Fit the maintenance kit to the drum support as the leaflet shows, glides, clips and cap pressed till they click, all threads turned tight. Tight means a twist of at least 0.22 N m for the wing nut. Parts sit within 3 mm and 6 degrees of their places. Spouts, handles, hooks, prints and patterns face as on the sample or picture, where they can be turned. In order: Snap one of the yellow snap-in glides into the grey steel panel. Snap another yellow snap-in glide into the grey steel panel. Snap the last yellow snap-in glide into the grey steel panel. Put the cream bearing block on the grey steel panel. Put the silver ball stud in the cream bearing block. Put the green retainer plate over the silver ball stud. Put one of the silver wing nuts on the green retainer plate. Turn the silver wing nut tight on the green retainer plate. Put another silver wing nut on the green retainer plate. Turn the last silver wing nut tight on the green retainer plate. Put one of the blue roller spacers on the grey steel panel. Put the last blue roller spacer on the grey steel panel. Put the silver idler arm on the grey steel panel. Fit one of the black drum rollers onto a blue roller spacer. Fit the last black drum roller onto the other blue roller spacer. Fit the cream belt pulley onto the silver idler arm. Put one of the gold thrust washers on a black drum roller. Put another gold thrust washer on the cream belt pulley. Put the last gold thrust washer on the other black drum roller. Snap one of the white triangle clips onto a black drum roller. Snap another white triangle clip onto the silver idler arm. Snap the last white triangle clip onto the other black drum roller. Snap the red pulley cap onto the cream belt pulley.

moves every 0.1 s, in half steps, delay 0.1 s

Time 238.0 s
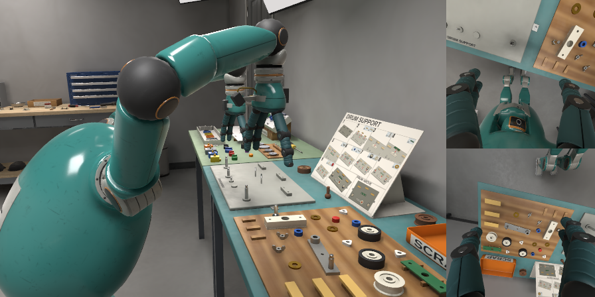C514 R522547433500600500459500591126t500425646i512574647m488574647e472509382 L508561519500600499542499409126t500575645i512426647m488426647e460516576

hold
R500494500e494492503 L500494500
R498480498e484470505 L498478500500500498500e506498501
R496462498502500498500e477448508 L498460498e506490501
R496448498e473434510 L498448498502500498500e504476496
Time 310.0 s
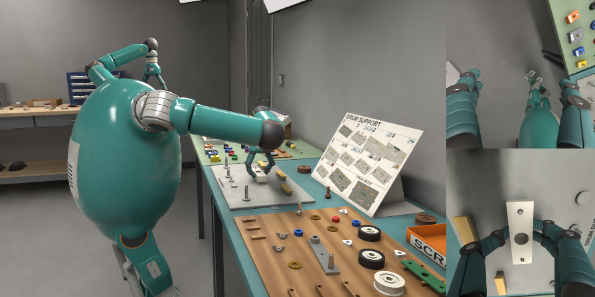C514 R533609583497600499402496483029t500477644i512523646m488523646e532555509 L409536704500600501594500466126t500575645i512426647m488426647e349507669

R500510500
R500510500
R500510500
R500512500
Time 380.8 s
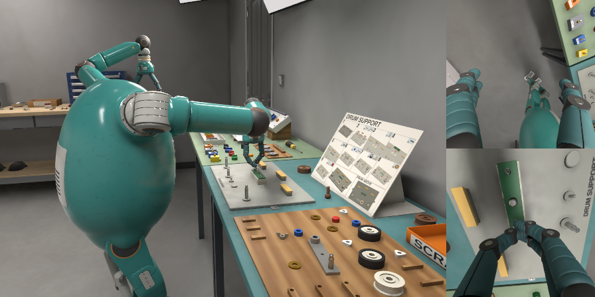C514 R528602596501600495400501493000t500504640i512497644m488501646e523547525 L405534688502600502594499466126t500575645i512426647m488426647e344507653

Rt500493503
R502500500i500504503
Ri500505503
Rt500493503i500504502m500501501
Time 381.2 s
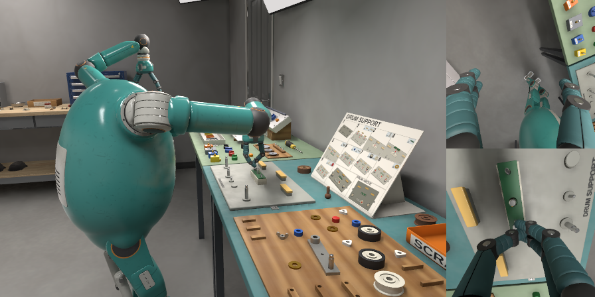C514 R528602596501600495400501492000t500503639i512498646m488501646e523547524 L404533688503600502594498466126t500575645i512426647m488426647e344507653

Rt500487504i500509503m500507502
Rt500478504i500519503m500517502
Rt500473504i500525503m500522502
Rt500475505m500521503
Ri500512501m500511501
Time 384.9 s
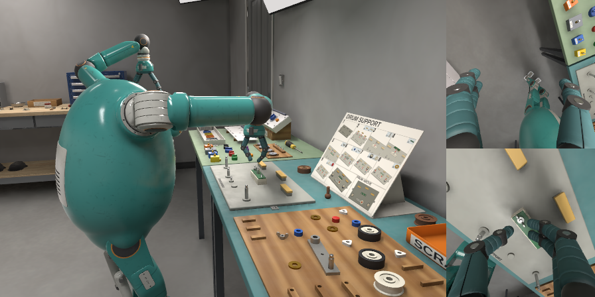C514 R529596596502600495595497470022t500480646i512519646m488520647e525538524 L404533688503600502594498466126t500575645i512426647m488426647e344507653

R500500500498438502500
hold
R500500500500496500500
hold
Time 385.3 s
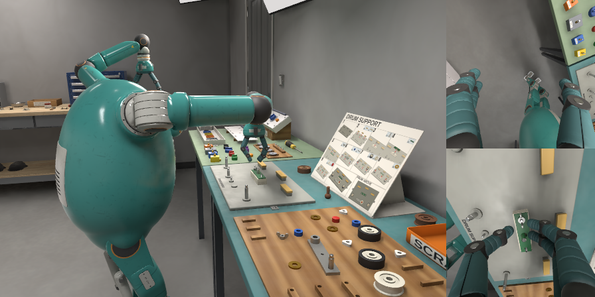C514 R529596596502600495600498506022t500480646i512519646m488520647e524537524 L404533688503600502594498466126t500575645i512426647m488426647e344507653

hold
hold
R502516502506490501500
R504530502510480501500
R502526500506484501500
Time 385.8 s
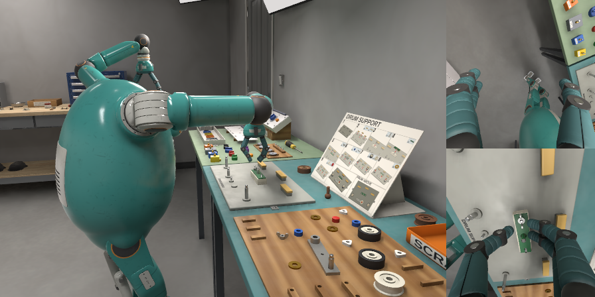C514 R530597596501600497600499509022t500480646i512519646m488520647e525538524 L404533688503600502594498466126t500575645i512426647m488426647e343507653

L500500500
hold
hold
R500508500498500498500t500503500i500498501m500497500
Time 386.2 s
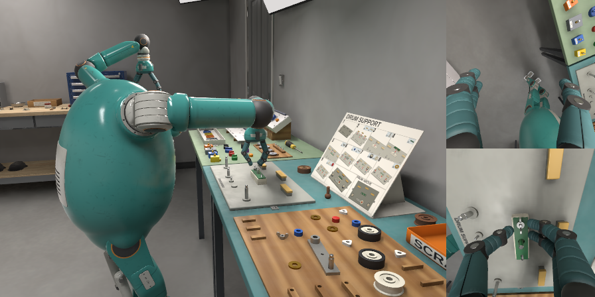C514 R530600596501600499599499517022t500480646i512519646m488520647e525540522 L404533688503600502594498466126t500575645i512426647m488426647e343507653

R500516500494500499500t500506498i500497499m500495498
R500520502492500499500t500502500i500498500m500497500
R500518502492500499500m500499500
R500510500
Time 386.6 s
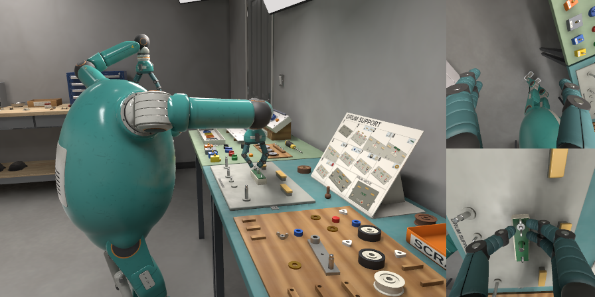C514 R530603597502600496599499517016t500484645i512517646m488516646e524541524 L404533688503600502594498466126t500575645i512426647m488426647e343507653

hold
hold
Rt500504500i500496500m500495500
Rt500505500
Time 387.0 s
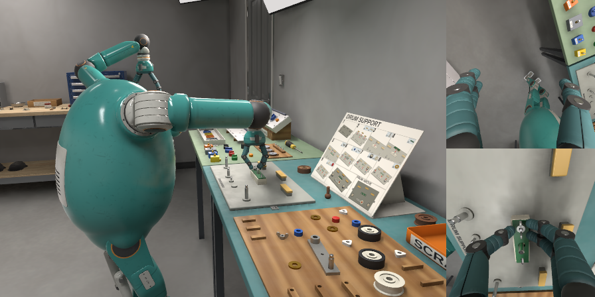C514 R530604596502600494599499517017t500482646i512517646m488517647e523541526 L404533688503600502594498466126t500575645i512426647m488426647e343507653

Rt500505500i500495500m500495500
Rt500505500i500495500m500494500
Rt500501500i500495500m500495500
Ri500495500m500494500
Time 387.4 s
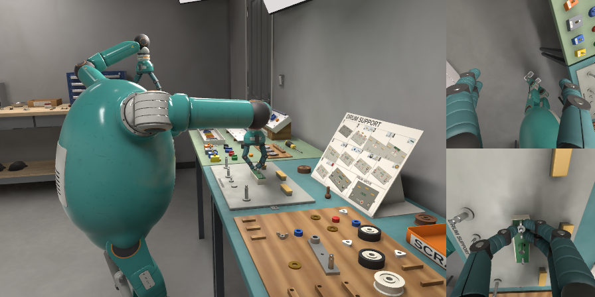C514 R530604596502600494599499517007t500487646i512511646m488510647e524541526 L404533688503600502594498466126t500575645i512426647m488426647e343507653

R502502500i500495500m500499499
Rt500503499i500499500m500498499
Rt500520490i500489494m500487493
Rt500534478i500477486m500475486
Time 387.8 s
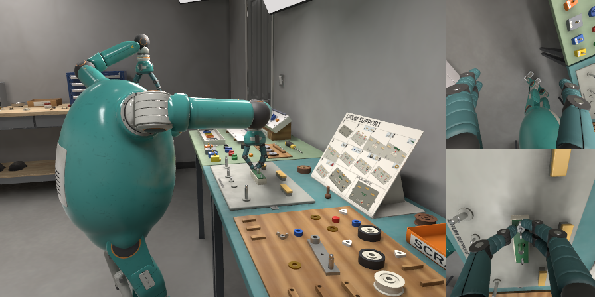C514 R530604596502600494599499516005t500486646i512508647m488509647e524541526 L404533688503600502594498466126t500575645i512426647m488426647e343507653

Rt500541468i500468479m500466479
Rt500535473m500467479
hold
hold
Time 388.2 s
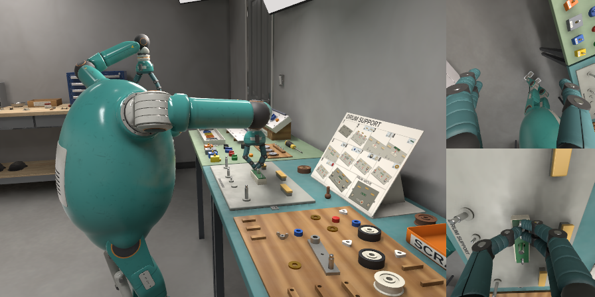C514 R530604596502600494599499516000t500494643i512507646m488507646e523541526 L404533688503600502594498466126t500575645i512426647m488426647e344507653

R500502500502542496500e500510498
R500502500501586494500
R500502500501604492500
R500502500501606492500
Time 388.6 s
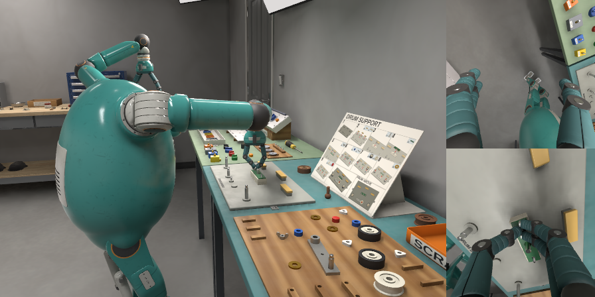C514 R530604596501600494597498478000t500494643i512506645m488507646e523543526 L404533688503600502594498466126t500575645i512426647m488426647e344507653

R500502500503608492500
R500502500503608492500i500471481m500466477
R500502502501608492500
R500502502501604492500
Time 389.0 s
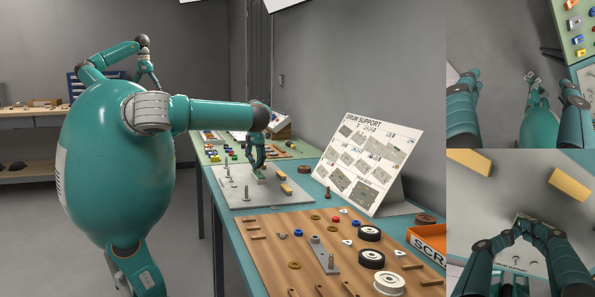C514 R530604596501600495554495416000t500493643i512505645m488508647e523544525 L404533688503600502594498466126t500575645i512426647m488426647e344507653

R500502502501580492500
R500502500499554494500i500473482m500464476
R500502500500542496500
R498502502500540496500i500477485m500461475
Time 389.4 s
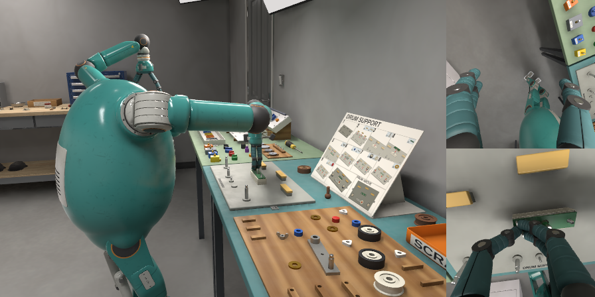C514 R530604596501600495506495400000t500494643i512502644m488511647e523545525 L404533688503600502594498466126t500575645i512426647m488426647e344507653

R500500500500500500500
hold
hold
hold
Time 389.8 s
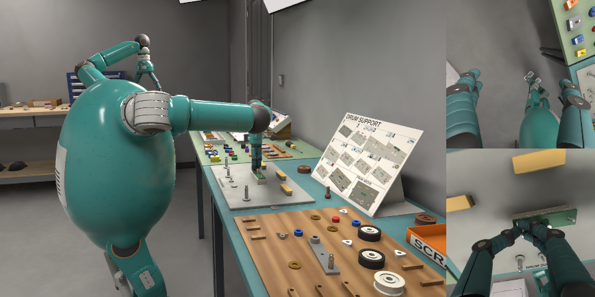C514 R530604596501600496503496400000t500494643i512503645m488510647e524545524 L404533688503600502594498466126t500575645i512426647m488426647e344507653

hold
R498494500498506498500
R500488502500536496500
R500486502500562496500
R500488502502550496500t500535472i500479487m500460473
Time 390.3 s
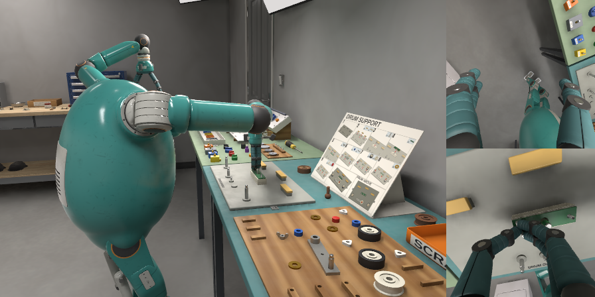C514 R530604596501600495493495400000t500493643i512502644m488511647e524545524 L404533688503600502594498466126t500575645i512426647m488426647e344507653

hold
Ri500481488m500460472
hold
R500500500500500500500 L496494498500500498500
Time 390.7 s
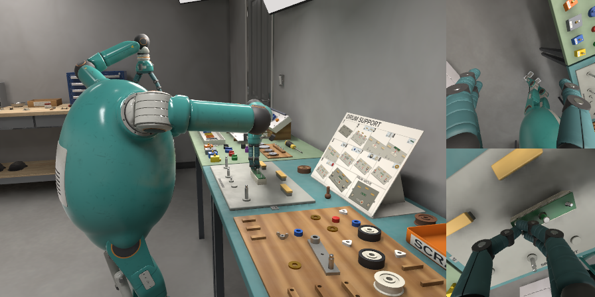C514 R530604596502600496473496404000t500493643i512501644m488511648e524545524 L404533688503600503594498466126t500575645i512426647m488426647e343507653

Ri500482489
hold
hold
R500500500500500500500 L498492498502500498500
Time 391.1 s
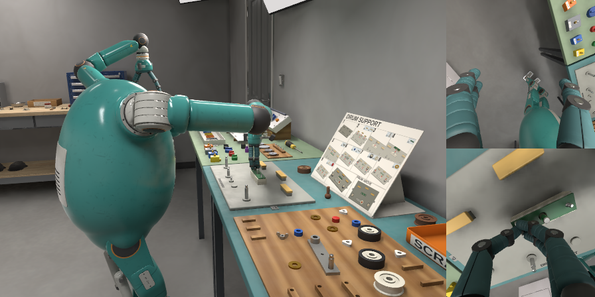C514 R530604596502600496474497403000t500493643i512501644m488511648e524545524 L404532688504600503594497466126t500575645i512426647m488426647e343507652

Ri500483489m500459471
hold
hold
Rt500534474i500484491m500462475
R500496502498506500500t500518490i500492496m500479490
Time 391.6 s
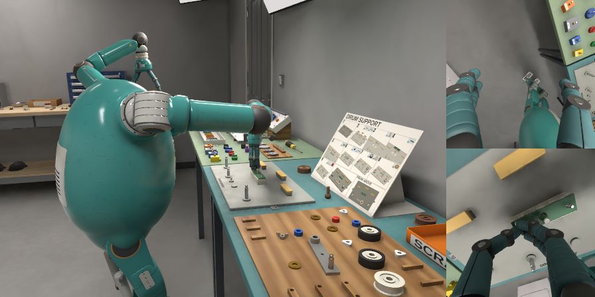C514 R530604596502600497476498403000t500493643i512501644m488511647e524545523 L403531687505600503594496466126t500575645i512426647m488426647e342507652

R500490502496508500500t500499500i500499500m500499500
R500488504498508500500t500498500i500502500m500501500
Rt500497500i500503500m500502500 L498500500
Rt500494501i500505500m500502499
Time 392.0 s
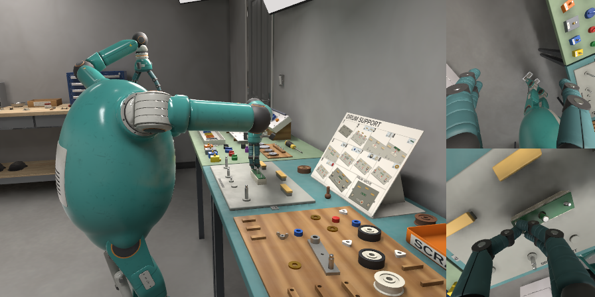C514 R530602596502600496472497404000t500493643i512501644m488514649e524544524 L403531687505600503594496466126t500575645i512426647m488426647e343507652

Rt500490501i500513501m500506498
Rt500492502i500513502
Rt500493502i500511502m500505498
Ri500507501m500501499
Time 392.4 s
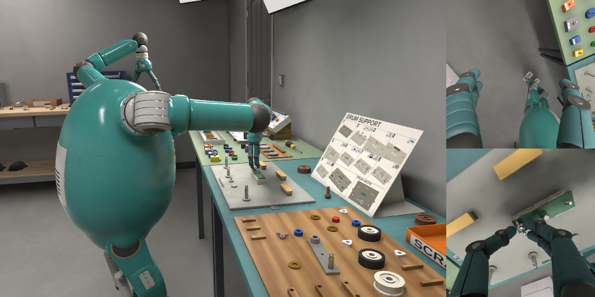C514 R530602597502600496472497404015t500484644i512513645m488519647e524544524 L403531687505600503594496466126t500575645i512426647m488426647e342507652

Ri500504501m500499500
hold
Rt500499500
hold
R500498500
R500480498
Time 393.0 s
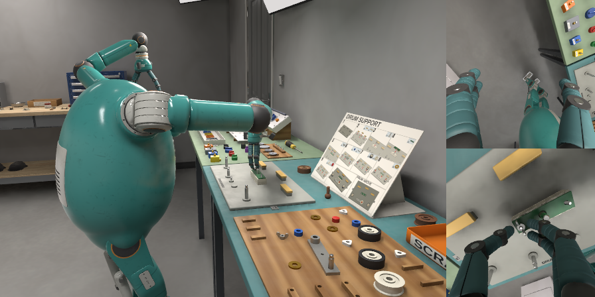C514 R530602596502600496472497404021t500481646i512518647m488519647e524544524 L403531687505600503594496466126t500575645i512426647m488426647e342507652

R499450494
R501436464498506500500
R501446422498514500500t500501500i500499500m500499500
R503468389498522500500t500503499i500498499m500498499
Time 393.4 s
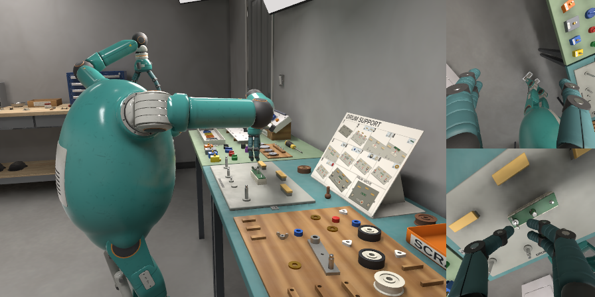C514 R530592591502600495469496405021t500481646i512518647m488519647e526540521 L403531688505600503594496466126t500575645i512426647m488426647e342507652

R503488375498524502500t500509497i500494498m500494498
R503498371498526502500t500503499i500497499m500497499
R503502371498526502500t500507497i500494498m500494498
R503500371498526502500t500496501i500502501m500502501
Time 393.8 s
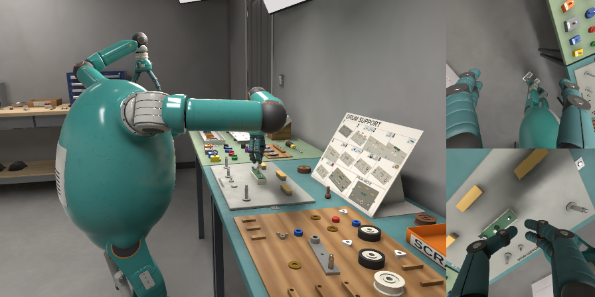C514 R531590565501600495452496412011t500486644i512514645m488515645e532539497 L403531687505600503594496466126t500575645i512426647m488426647e342507652

R503502373496526502500t500496502
R503502371496526500500i500504502
R503500373496524500500
R503500373498524502500
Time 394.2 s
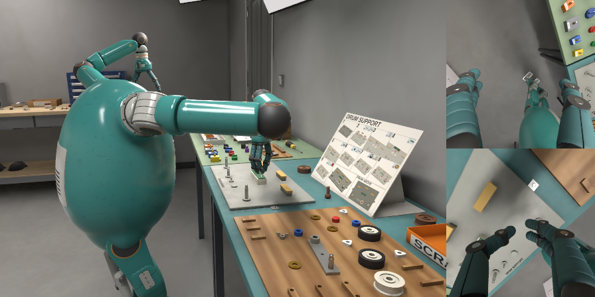C514 R531590537500600493436495423016t500483645i512516646m488516646e529537470 L403531687505600503594496466126t500575645i512426647m488426647e342507652

R503500373498526502500
R503502373498526500500
R503502373496524500500
R505500371496524500500
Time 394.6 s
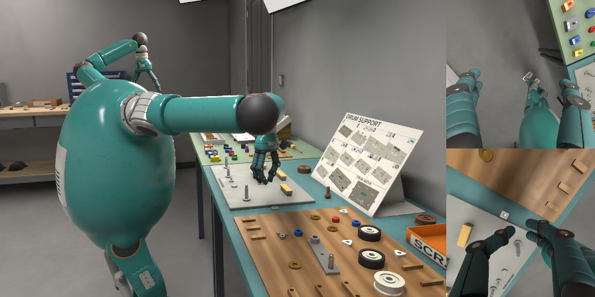C514 R532590510498600492423494436017t500482646i512516647m488517646e518529444 L403531687505600503594496466126t500575645i512426647m488426647e342507652

R505500373498526500500
R503502373498526500500
R503506373498526500500
R503526395498522500500
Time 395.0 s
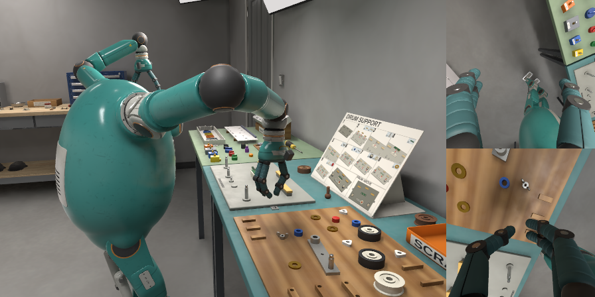C514 R532591482496600491413493452017t500482646i512516647m488517646e499513428 L403531687505600503594496466126t500575645i512426647m488426647e342507652

R504554427498518498500
R503562462498512498500
R503550486
R500530498
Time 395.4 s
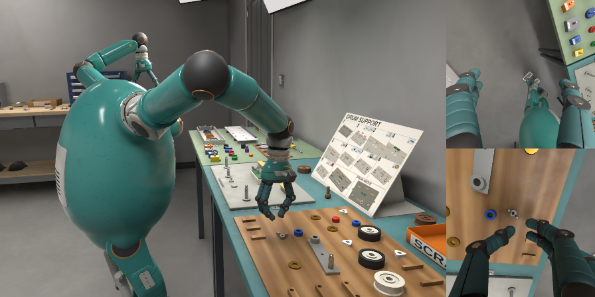C514 R533601468496599491408493463017t500482646i512516647m488517646e491506425 L403531687505600503594496466126t500575645i512426647m488426647e342507652

R500512500
hold
hold
hold
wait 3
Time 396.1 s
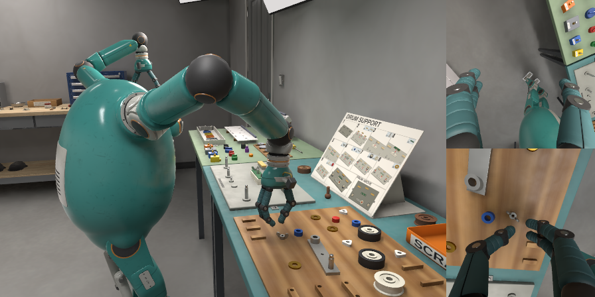C514 R533604468496599490408493463017t500482646i512516647m488517646e492508425 L403531687505600503594496466126t500575645i512426647m488426647e342507652

hold
R500498500
hold
R500498500
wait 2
R500502500
R502516500
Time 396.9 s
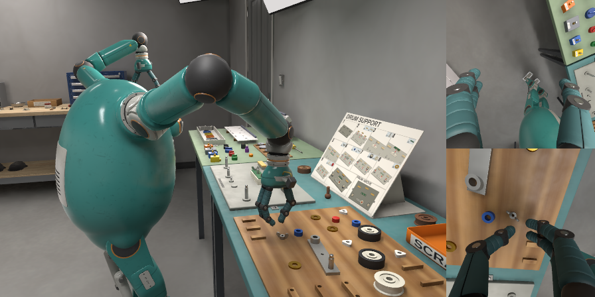C514 R533603468496599490408493463017t500482646i512516647m488517646e492508425 L403531687505600503594496466126t500575645i512426647m488426647e342507652

R504532500
R502536498
R502530500
R500524500
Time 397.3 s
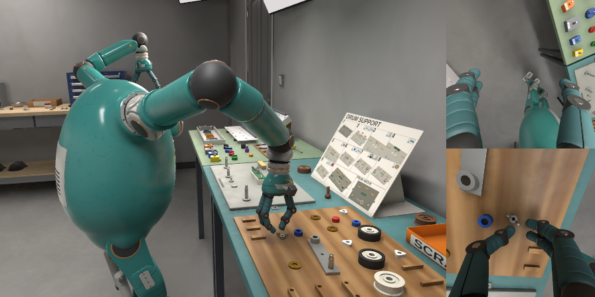C514 R533609468496599490408493463017t500482646i512516647m488517646e494511425 L403531687505600503594496466126t500575645i512426647m488426647e342507652

R500518500
hold
hold
R500500500t500504500i500496500m500497500
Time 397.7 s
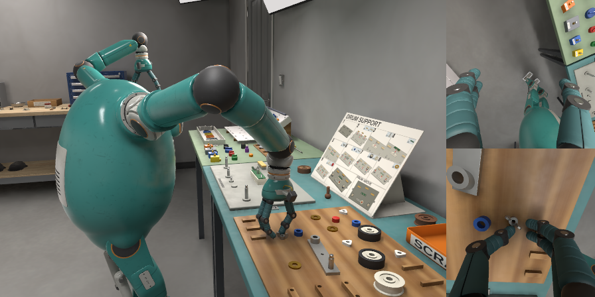C514 R533612468496599490408493463017t500482646i512516647m488517646e496514425 L403531687505600503594496466126t500575645i512426647m488426647e342507652

Rt500505500i500495500m500496500
Rt500505500i500495500
Rt500505500i500495500m500496500
Rt500505500i500495500m500496500
Rt500505500i500495500m500496500
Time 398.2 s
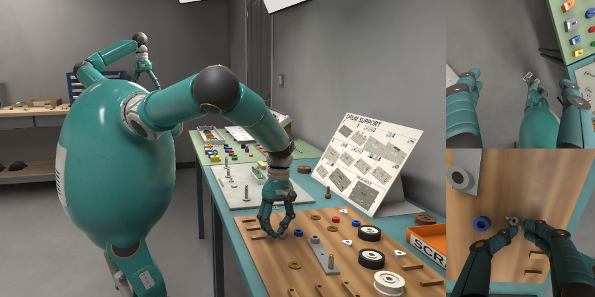C514 R533612468496599490408493463008t500488646i512511647m488513646e496514425 L403531687505600503594496466126t500575645i512426647m488426647e342507652

Rt500505500i500494500m500496500
Rt500504500m500496500
Rt500501500i500499500m500496501
Rm500496500
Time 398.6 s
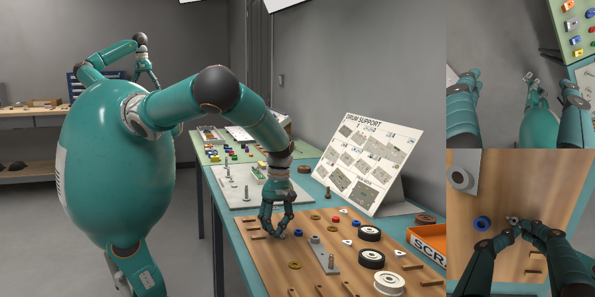C514 R533612468496599490408493463000t500493646i512507647m488508646e496514425 L403531687505600503594496466126t500575645i512426647m488426647e342507652

Rt500504498i500495498m500499499
Rt500508496i500492496m500497497
Rt500511495i500490496m500496497
hold
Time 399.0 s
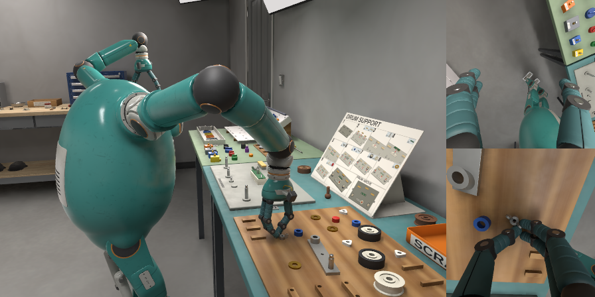C514 R533612468496599490408493463000t500494645i512506647m488505646e496514425 L403531687505600503594496466126t500575645i512426647m488426647e342507652

Rt500508496
Rt500507497i500490496
hold
R500498500
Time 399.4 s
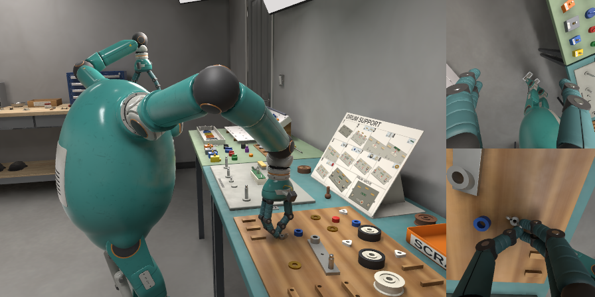C514 R533612468496599490408493463000t500496644i512506647m488505645e496514425 L403531687505600503594496466126t500575645i512426647m488426647e342507652

R500486500
R500470500
R500446500
R499428506500494500500
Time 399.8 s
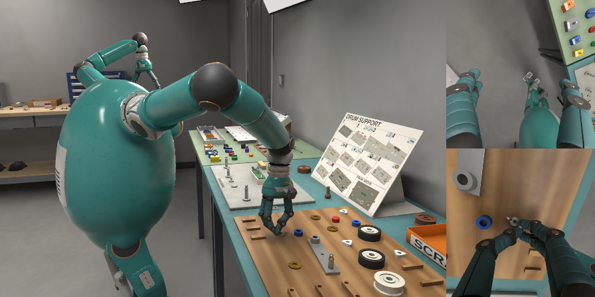C514 R533609468496599491407493463000t500496645i512506647m488505645e494512425 L403531687505600503594496466126t500575645i512426647m488426647e342507652

R497418534500482500500
R498422568500472500500
R497450601500466500500
R494482621498464500500e585576535
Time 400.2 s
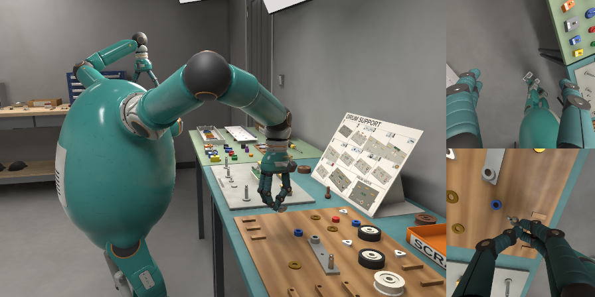C514 R533593475498599490412493452000t500496645i512506647m488505645e492508426 L403531687505600503594496466126t500575645i512426647m488426647e342507652

R495498631498464500500e599588560
R495500633500466500500e597582580
R493500631500466500500
R493502631500466500500
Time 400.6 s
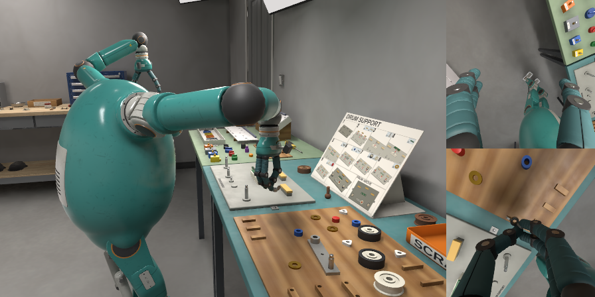C514 R532590502501599489428493431000t500496645i512506647m488504645e512524437 L403531687505600503594496466126t500575645i512426647m488426647e342507652

R495500631500466500500
R493500633500464500500
R493500631502464500500
R493500631502466500500
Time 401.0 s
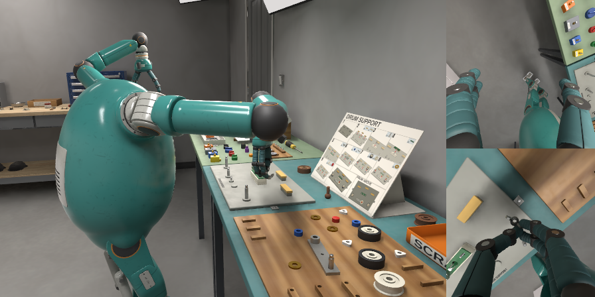C514 R531590531503599489448492415000t500496645i512506647m488504645e527537463 L403531687505600503594497466126t500575645i512426647m488426647e342507652

R493500631500466500500e521494629
R493502629500466500500e511480624
R496512615502468498500
R496526593502472498500
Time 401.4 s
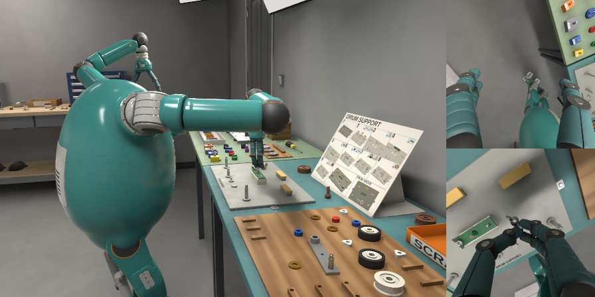C514 R530590559505599490471491405000t500496645i512506647m488504645e532537490 L403531687505600503594497466126t500575645i512426647m488426647e342507652

R499538554502482500500
R500538522
R500524502t500506497i500489495
hold
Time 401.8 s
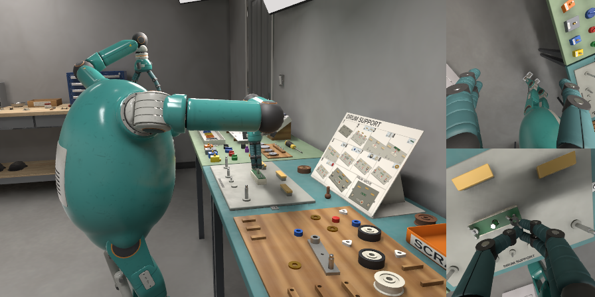C514 R530597572507599491485492401000t500496645i512506647m488504645e531541503 L403531687505600503594496466126t500575645i512426647m488426647e342507652

hold
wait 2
R500500500
hold
hold
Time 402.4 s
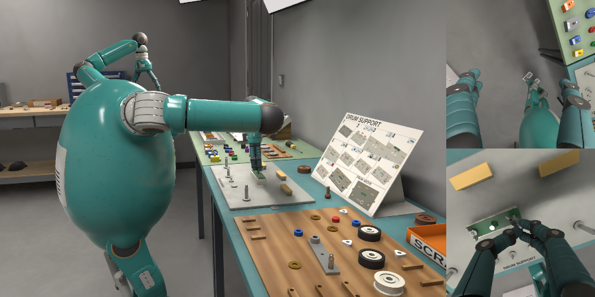C514 R530598572507599491485492401000t500495645i512505647m488504645e531541503 L403531687505600503594496466126t500575645i512426647m488426647e342507652

hold
hold
R500502500
R500504500
R500504500
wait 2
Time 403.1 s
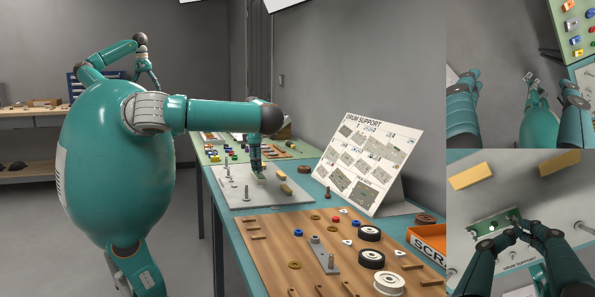C514 R530599572507599491485492401000t500495645i512505647m488504645e531541503 L403531687505600503594496466126t500575645i512426647m488426647e342507652

R500502500500502498500
R500506502500504496500
R498510502499508492500
R498510504499510492500
R498510502499508494500
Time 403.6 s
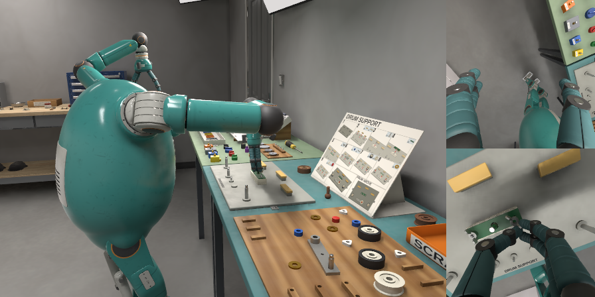C514 R530600572510599491481493402000t500495645i512505647m488504645e530542503 L403531687505600503594496466126t500575645i512426647m488426647e342507652

R500510502500504496500
R500510500
R500510500
R500510500
